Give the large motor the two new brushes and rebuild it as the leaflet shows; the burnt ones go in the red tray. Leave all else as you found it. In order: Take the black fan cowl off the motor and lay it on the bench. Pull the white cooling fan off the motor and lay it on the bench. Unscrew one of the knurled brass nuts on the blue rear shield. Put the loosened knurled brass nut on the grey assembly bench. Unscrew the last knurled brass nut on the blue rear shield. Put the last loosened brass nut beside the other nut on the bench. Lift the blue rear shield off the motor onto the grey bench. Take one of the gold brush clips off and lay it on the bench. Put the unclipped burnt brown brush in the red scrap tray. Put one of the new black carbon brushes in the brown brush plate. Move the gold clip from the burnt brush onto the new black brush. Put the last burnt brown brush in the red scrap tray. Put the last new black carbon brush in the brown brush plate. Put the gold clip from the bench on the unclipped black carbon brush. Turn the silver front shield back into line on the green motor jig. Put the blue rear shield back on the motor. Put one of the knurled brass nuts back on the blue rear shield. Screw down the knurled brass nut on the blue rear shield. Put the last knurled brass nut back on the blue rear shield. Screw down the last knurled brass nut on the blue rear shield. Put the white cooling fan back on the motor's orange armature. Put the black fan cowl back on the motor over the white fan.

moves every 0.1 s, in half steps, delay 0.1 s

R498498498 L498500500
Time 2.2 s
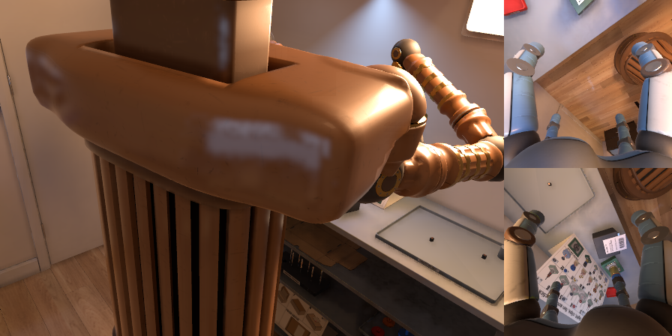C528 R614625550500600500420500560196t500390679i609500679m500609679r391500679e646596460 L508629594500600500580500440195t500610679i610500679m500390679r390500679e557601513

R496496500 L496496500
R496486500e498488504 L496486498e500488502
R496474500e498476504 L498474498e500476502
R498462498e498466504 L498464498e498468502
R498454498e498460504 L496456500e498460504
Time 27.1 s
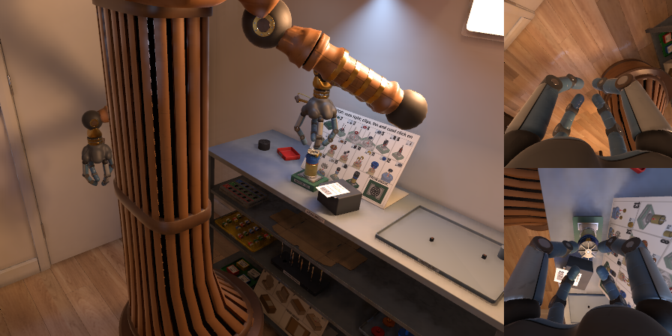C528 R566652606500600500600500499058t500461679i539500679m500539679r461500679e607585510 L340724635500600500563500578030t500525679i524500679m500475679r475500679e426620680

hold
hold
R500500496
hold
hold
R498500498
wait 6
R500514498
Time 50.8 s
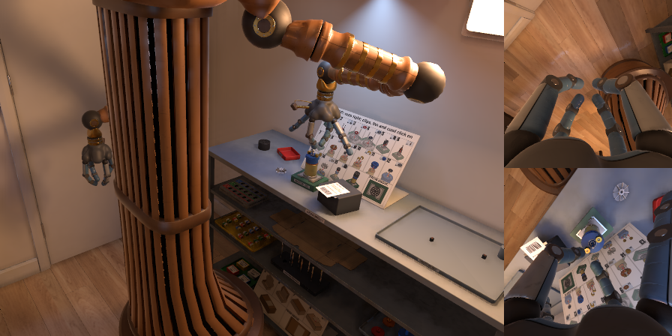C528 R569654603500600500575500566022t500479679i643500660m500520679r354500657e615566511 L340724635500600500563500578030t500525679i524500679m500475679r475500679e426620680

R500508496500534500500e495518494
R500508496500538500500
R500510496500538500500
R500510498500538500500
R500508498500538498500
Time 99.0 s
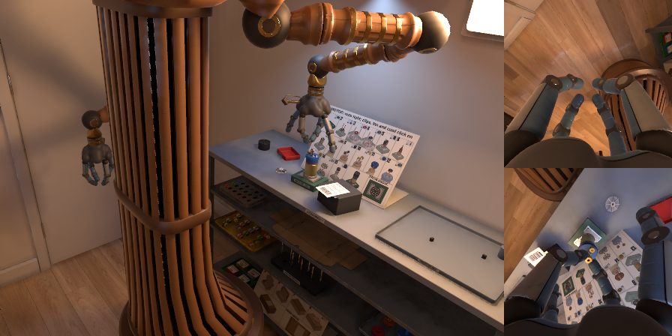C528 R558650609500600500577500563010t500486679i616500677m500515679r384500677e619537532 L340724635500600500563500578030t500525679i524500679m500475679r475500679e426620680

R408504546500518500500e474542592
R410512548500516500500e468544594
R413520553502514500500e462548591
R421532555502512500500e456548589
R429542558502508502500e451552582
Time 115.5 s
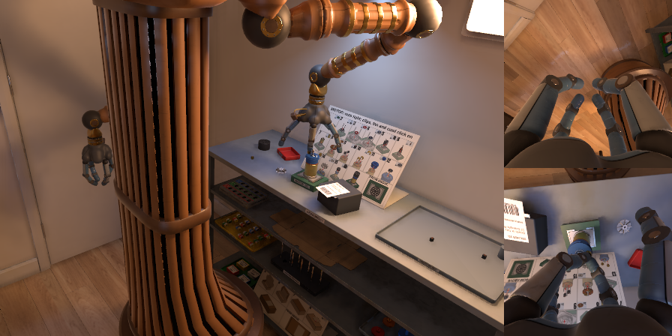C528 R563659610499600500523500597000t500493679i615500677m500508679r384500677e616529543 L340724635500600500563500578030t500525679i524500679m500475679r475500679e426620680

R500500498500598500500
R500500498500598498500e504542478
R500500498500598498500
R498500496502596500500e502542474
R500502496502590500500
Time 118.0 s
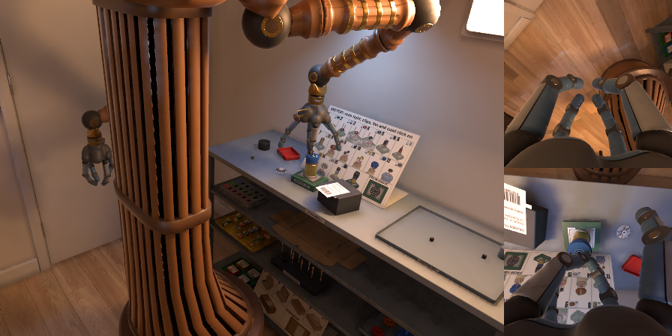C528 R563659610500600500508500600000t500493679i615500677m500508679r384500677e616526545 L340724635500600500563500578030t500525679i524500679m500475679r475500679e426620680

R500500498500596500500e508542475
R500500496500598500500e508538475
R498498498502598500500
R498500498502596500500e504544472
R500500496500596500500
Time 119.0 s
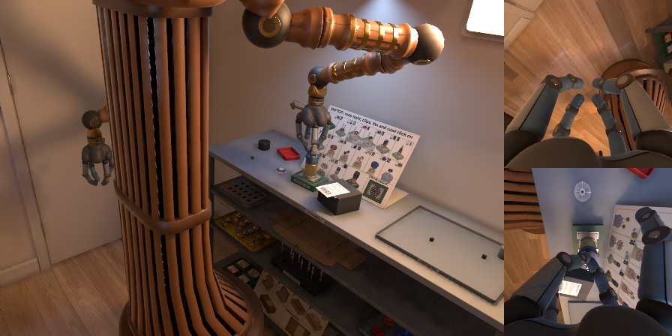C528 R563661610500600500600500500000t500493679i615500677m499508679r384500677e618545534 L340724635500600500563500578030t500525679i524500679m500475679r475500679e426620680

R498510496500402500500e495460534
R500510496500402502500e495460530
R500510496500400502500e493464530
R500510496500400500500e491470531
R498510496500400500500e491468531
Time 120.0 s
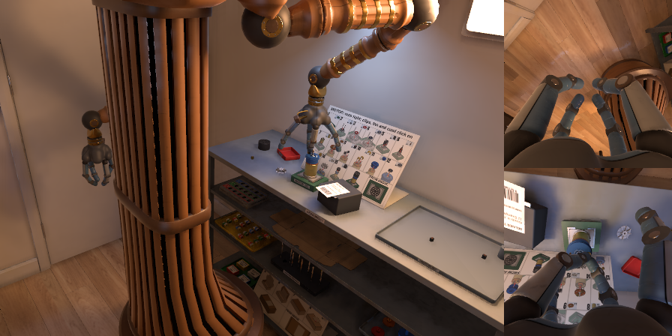C528 R563660610500600500497500600000t500493679i615500677m500508679r384500677e615524547 L340724635500600500563500578030t500525679i524500679m500475679r475500679e426620680

R498496496500586500500e508530481
R500498496500596500500
R500500498500598500500e511540471
R500500498500598500500e508536475
R498500498502596500500
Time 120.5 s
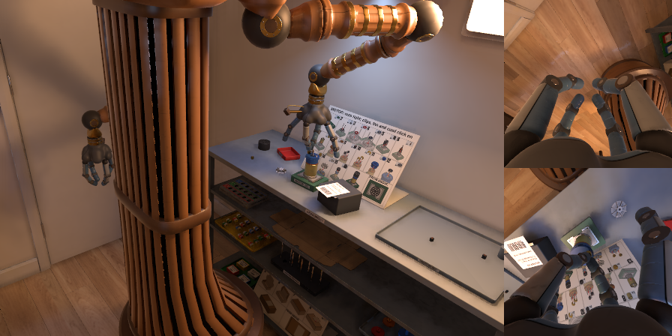C528 R563659610500600500566500575000t500493679i615500677m500508679r384500677e617532541 L340724635500600500563500578030t500525679i524500679m500475679r475500679e426620680

R498500496502596500500e504540474
R500500496500596500500
R500506498500570500500
R500516498500530500500e498526498
R498516498500480498500e499496514
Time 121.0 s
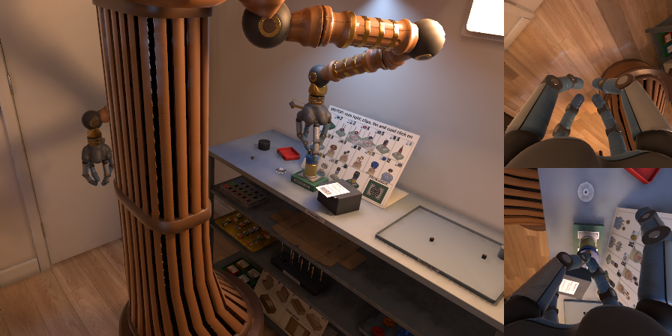C528 R563660610500600500600500500000t500493679i615500677m500508679r384500677e618543534 L340724635500600500563500578030t500525679i524500679m500475679r475500679e426620680

R498510498500434498500e498472526
R498510496500408500500e495466530
R498510496500402502500e496462528
R500510496500400502500e493462530
R500510496500400500500e491464533
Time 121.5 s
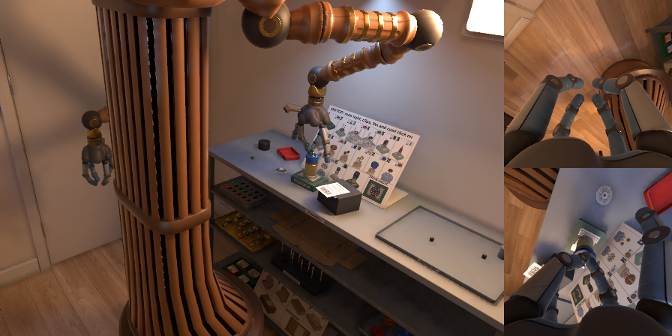C528 R563661610500600500584500554000t500493679i615500677m499508679r384500677e617535540 L340724635500600500563500578030t500525679i524500679m500475679r475500679e426620680

R498510496500400500500e491468531
R500510496500400500500e489472531
R500508496500404500500e489470529
R500500496500434500500e492474519
R500492496498476500500
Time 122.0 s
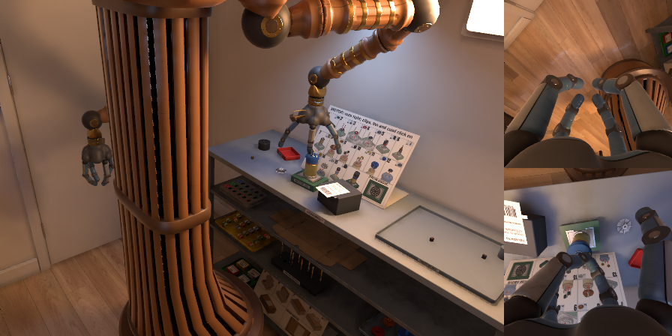C528 R563661610500600501507499600000t500493679i615500677m499508679r384500677e615524548 L340724635500600500563500578030t500525679i524500679m500475679r475500679e426620680

R500488496498528500500
R498492496500572500500e508522481
R498498496502592500500e510532475
R500498496502596500500
R500498496500598500500e508538475
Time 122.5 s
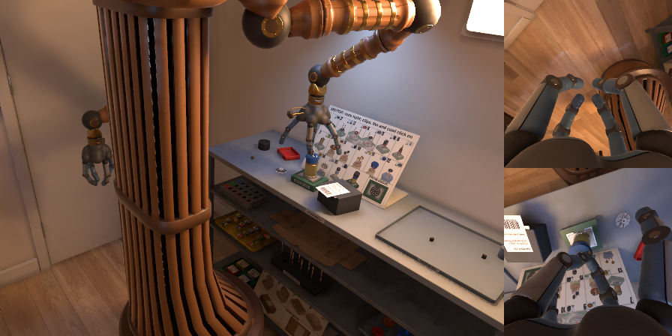C528 R563659610500600500540500592000t500493679i615500677m500508679r384500677e616526545 L340724635500600500563500578030t500525679i524500679m500475679r475500679e426620680

R498500498500598500500
R500500500500596500500e506540476
R500500498500596500500
R500502496500590498500e504542476
R498512496502556498500
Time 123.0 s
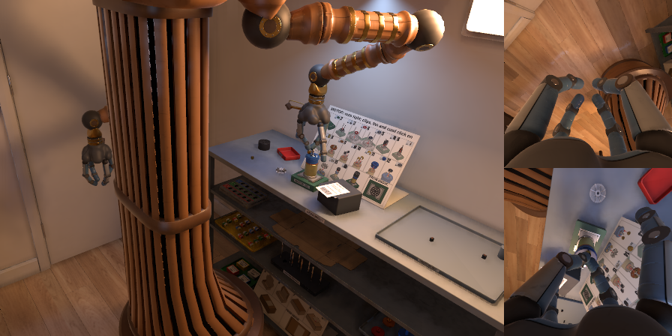C528 R563659610500600500597500522000t500493679i615500677m500508679r384500677e618538537 L340724635500600500563500578030t500525679i524500679m500475679r475500679e426620680

R500518498502512500500
R500512498500460500500e496488520
R498510498500420500500e495462534
R498510496500404500500e495458532
R498510496500400500500e493468530
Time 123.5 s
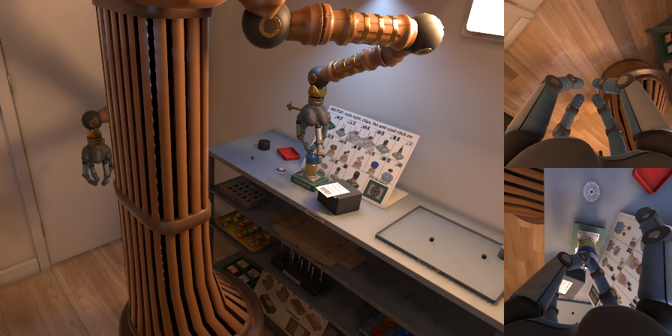C528 R563661610500600500596500527000t500493679i615500677m499508679r384500677e618537539 L340724635500600500563500578030t500525679i524500679m500475679r475500679e426620680

R500510496500400500500e491468531
R500510496500400502500e489468533
R500510496498400502500e489468533
R500510496500400500500e487468535
R500506496500414500500
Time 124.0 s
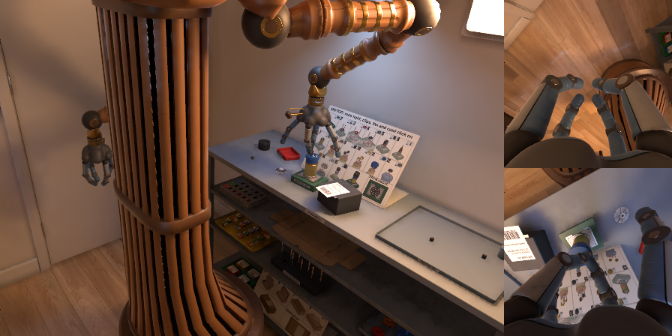C528 R563661610500600500535500594000t500493679i615500677m499508679r384500677e615526546 L340724635500600500563500578030t500525679i524500679m500475679r475500679e426620680

R500496496500450500500
R500490496
R498490496
R498494496
hold
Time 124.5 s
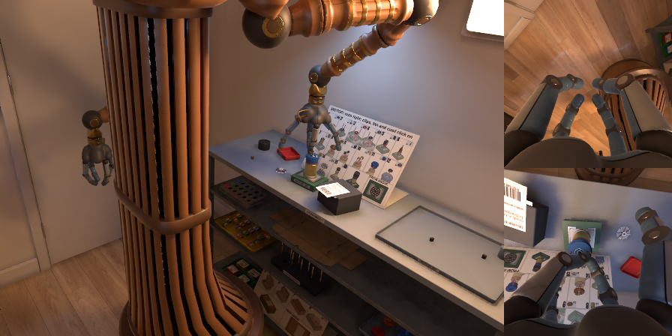C528 R563659610500600500496500600000t500493679i615500677m500508679r384500677e614521549 L340724635500600500563500578030t500525679i524500679m500475679r475500679e426620680

hold
R500498498500542500500e505514490
R500500498500582500500e510526481
R500500496500596500500
R500500496500596500500e510536475
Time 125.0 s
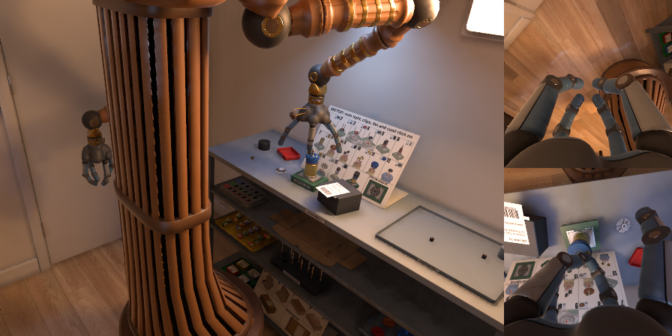C528 R563659610500600500526500596000t500493679i615500677m500508679r384500677e615523547 L340724635500600500563500578030t500525679i524500679m500475679r475500679e426620680

R500500496500598500500
R498500498500598500500e508540475
R500500498500596498500
R500498498500596498500e506538476
R498502496502584500500
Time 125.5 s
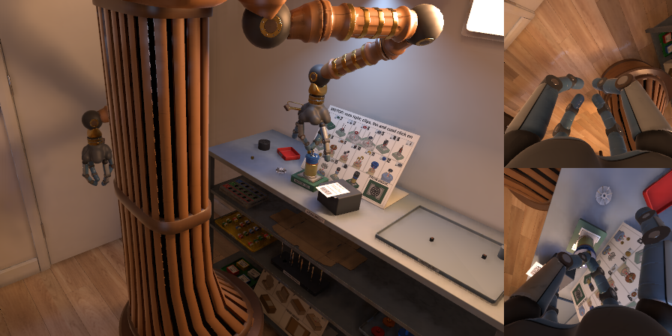C528 R563659610500600500593500536000t500493679i615500677m500508679r384500677e617534540 L340724635500600500563500578030t500525679i524500679m500475679r475500679e426620680

R498512496502548500500
R498518496500502500500e497512508
R500514498500450500500e496484522
R498512498500414500500t500509495e493472532
R498512498500402500500t500509495m501490494e493468532
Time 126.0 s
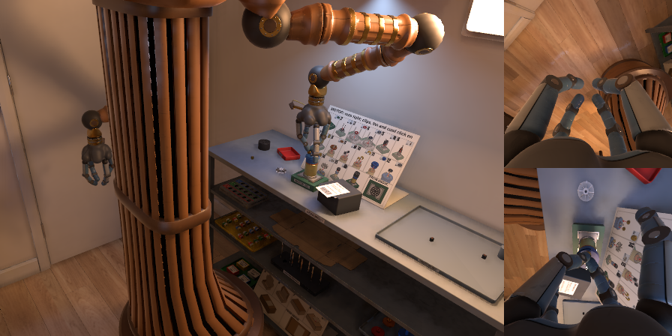C528 R563660610500600500599500513000t500493679i615500677m499506678r384500677e618538538 L340724635500600500563500578030t500525679i524500679m500475679r475500679e426620680

R498512496500400502500t500506497i505500498m501493497r496500498e491468531
R498512496500400502500i508500496r492500496e491464531
R498512496500400502500i509500495r491500495e489468533
R498512496498400500500i508500496r492500496e489472533
R499512494498402500500e487472535
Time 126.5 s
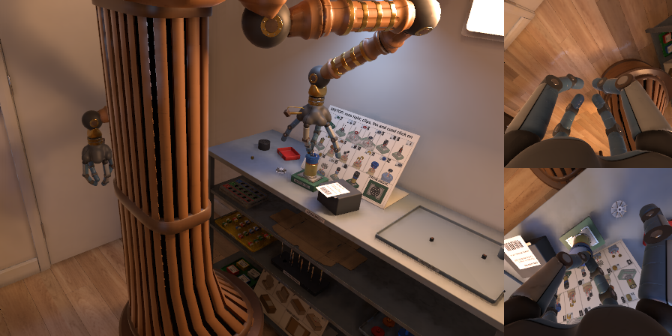C528 R563660610500600501549499587000t500492679i622500674m499506678r378500674e615526546 L340724635500600500563500578030t500525679i524500679m500475679r475500679e426620680

R499506494500420500500i503500498r497500498e490480523
R499498494500458502500i501500499r498500499e498498502
R499492494498504502500t500508496m501493496r499500499e510524477
R498492496500550500500i498500501m501490494r502500501e515540465
R500496496500580500500t500509495i495500503m501489493r505500503e513538469
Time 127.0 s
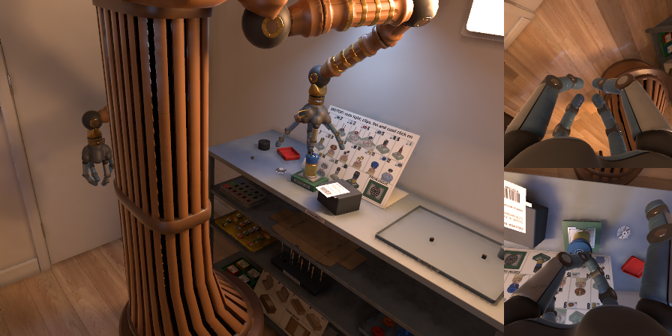C528 R563659610499600500501500600000t500492679i628500671m499507679r372500671e615523547 L340724635500600500563500578030t500525679i524500679m500475679r475500679e426620680

R498500498500592500500t500510494i493500504m501487492r507500504
R498500500500596500500i493500504r508500504e508538477
R500500498500596500500t500509495i494500503r507500503
R500498498500596500500i495500502r505500502e506538474
R500500496500598498500
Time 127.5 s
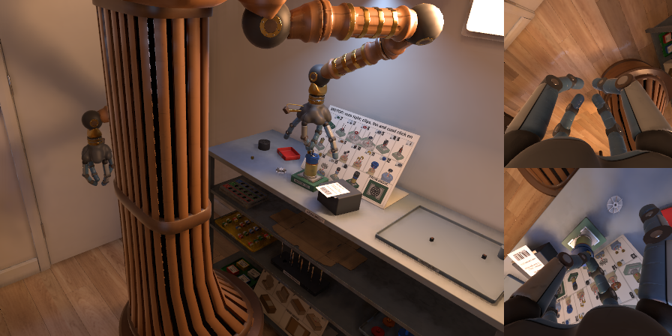C528 R563659610499600500576500565000t500493679i620500675m500507679r381500675e617534540 L340724635500600500563500578030t500525679i524500679m500475679r475500679e426620680

R500500496500598498500i498500501r502500501e504546472
R498504496502578500500
R500514496502538500500e499526492
R498518498500490500500i499500500e497506512
R498510498500442500500m500488493e498476522
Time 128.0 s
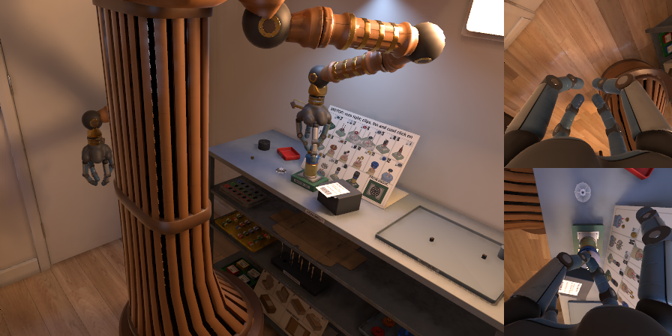C528 R563660610500600500600500497000t500493679i616500677m500507679r384500677e618544534 L340724635500600500563500578030t500525679i524500679m500475679r475500679e426620680

R498510498500412500500m501487492e498464528
R498510498500400500500e495460534
R500510496500400500500e493464534
R500510496500400500500e493464530
R500510496500400500500e491468531
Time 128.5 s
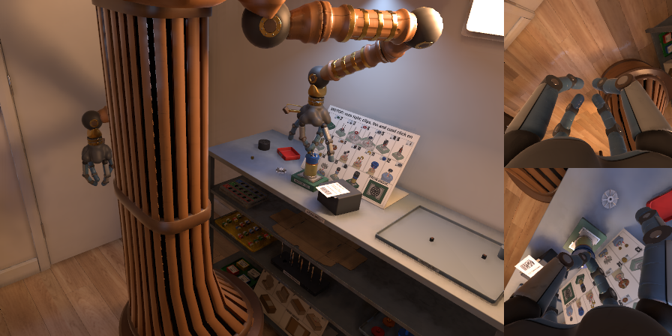C528 R563660610500600500575500566000t500494679i615500677m499508679r384500677e617534541 L340724635500600500563500578030t500525679i524500679m500475679r475500679e426620680

R500510496500400500500e491468529
R500510496500402500500e489470531
R500502496500428500500e490474525
R500492496500466500500
R500490496500516500500
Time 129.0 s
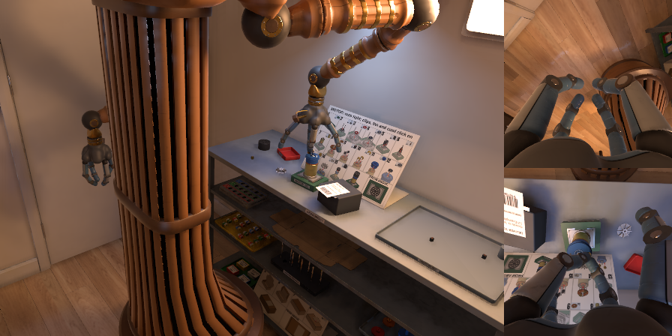C528 R563660610500600500500500600000t500493679i615500677m499508679r384500677e615524548 L340724635500600500563500578030t500525679i524500679m500475679r475500679e426620680

R498492496500564500500e508516483
R498496496500590500500e508530481
R500498498500598500500
R500500498500598500500e508542475
R500500498500596500500e508536475
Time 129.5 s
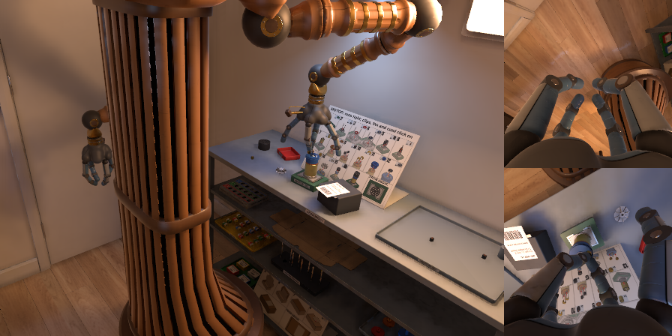C528 R563659610500600500554500584000t500493679i615500677m500508679r384500677e617529543 L340724635500600500563500578030t500525679i524500679m500475679r475500679e426620680

R498500498502596500500e506536474
R498500496502596500500
R500500496500594500500e502544478
R500508498500564500500
R500518498
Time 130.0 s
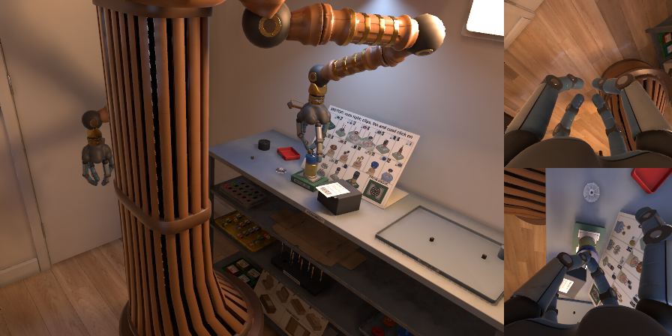C528 R563659610500600500600500508000t500493679i615500677m500508679r384500677e618540536 L340724635500600500563500578030t500525679i524500679m500475679r475500679e426620680

R498516498500470498500
R498510496500426498500e495470530
R500510496500404500500e495460532
R500510496500400502500e493462530
R500510496500400500500e493464530
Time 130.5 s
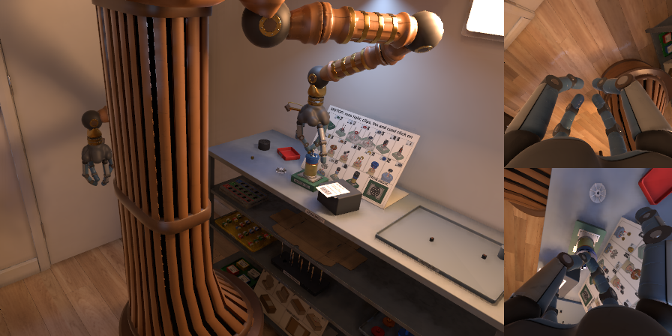C528 R563660610500600500591500541000t500494679i615500677m499508679r384500677e617536539 L340724635500600500563500578030t500525679i524500679m500475679r475500679e426620680

R500510496500400500500e491468531
R500510496498400500500e489470535
R500510496500402500500e487470535
R500508496500408500500e487468533
R500498496500442500500
